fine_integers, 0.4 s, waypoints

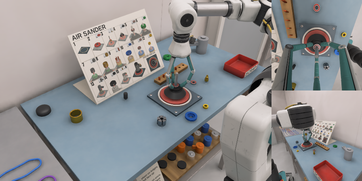R 445 -174 75, 0 0 -100, -91 42 0, 33, tips 0 -23 199, 20 12 200, -20 11 200. Base. Camera -90 494 705, 60 -51 -62, -65 -76 -1
44543,-17410,7483,-16890,26477,56,3329,0,-2269,19909,2038,1155,19982,-2008,1126,19978,0,0,0

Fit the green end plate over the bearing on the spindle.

44601,-17379,14119,-16892,26475,59,3299,0,-2222,19902,2042,1171,19976,-2051,1100,19972,1,2,0
